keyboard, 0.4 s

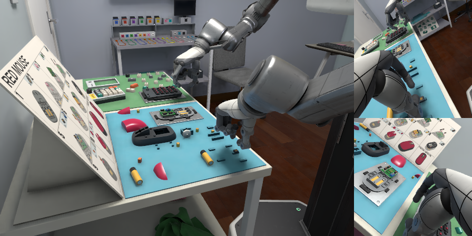R 29 304 893, -11 99 -12, -86 -16 -49, 21, tips 15 25 122, 17 77 124, 7 47 81, -11 43 72. L 146 326 542, 6 99 13, 42 9 -90, 6, tips 17 -35 122, 18 -66 123, 7 -47 80, -11 -43 72. Base. Camera 363, 0 44 90, 100 0 0

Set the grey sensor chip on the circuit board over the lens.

R> x1 L> d2 f2 s2 e1 x1
